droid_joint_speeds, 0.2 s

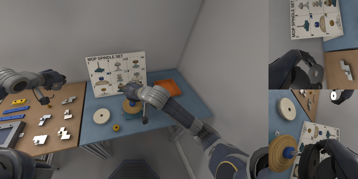R joints 25 42 -68 118 21 -80 -25, 472 -5 185, 62 -18 -76, 28 96 0, 96, tips 16 -10 123, 21 110 122, 4 109 124, -12 104 122, -28 102 103. L joints 89 99 -93 107 71 -42 -19, 495 438 231, 31 54 -79, -82 57 7, 48, tips 15 -16 124, 24 -79 125, 7 -79 125, -10 -43 56, -22 -42 51. Torso joints 627. Base. Head 0 49. Camera 112 3 636, 66 0 -75, 0 -100 0

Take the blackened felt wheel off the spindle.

[0.66, 0.10, 0.09, -0.12, 0.63, 0.29, -0.57, 0.07, -0.008, -0.003, -0.001, 0.001, -0.006, -0.001, 0.005, -0.006, -0.003, 0.000, 0.000, 0.000, 0.000, 0.000, 0.000, 0.00, -0.01, -0.01, 0.00, -0.01, 0.01, 0.00, 0.66, 0.000, 0.000, 0.000, 0.000, 0.000, 0.000, 0.000, 0.000, 0.000, 0.000, 0.000, 0.000, 0.000, 0.000, 0.000, 0.003, 0.000, 0.000, 0.00, 0.00, 0.00]
